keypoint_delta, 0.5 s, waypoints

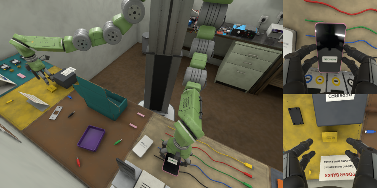R -627 612 683, 0 100 0, 84 0 -54, 84, tips 18 -50 147, 18 50 147, -18 50 147, -18 -49 147. L 157 646 208, 0 100 -1, 92 -1 -38, 65, tips 18 41 146, 18 -40 146, -18 -40 146, -18 41 146. Base. Camera 712, 1 74 67, 100 -2 0

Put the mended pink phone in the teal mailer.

R500500501504500496496500501t500500500i500500500m500500500r500500500 L445460588464500476536500523t500488498i500518497m500519497r500482497 B500500500
